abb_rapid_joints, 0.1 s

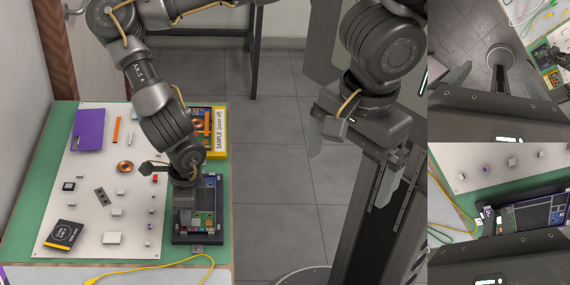R joints 76 33 -119 113 -60 -24 27, 387 -235 36, 0 0 -100, -64 -77 0, 12. L joints 129 21 -93 129 -74 35 -157, 368 121 445, 0 0 -100, 0 -100 0, 110. Torso joints 866. Base. Camera 840 398 957, -48 -57 -67, -77 63 1
T_ROB_R: MoveAbsJ [76.4,32.7,-119.0,113.0,-59.7,-24.4,26.5], vmax, fine, tool0;
T_ROB_R: g_MoveTo 11.8;
T_ROB_L: MoveAbsJ [128.7,21.0,-93.0,129.5,-73.9,34.5,-157.4], vmax, fine, tool0;
T_ROB_L: g_MoveTo 110.0;
Set_torso [865.6];
Set_base [0.0,0.0,0.0];

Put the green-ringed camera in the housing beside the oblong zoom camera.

T_ROB_R: MoveAbsJ [76.4,32.7,-119.0,113.0,-59.7,-24.3,26.5], vmax, fine, tool0;
T_ROB_R: g_MoveTo 16.8;
Set_base [0.1,0.0,0.0];
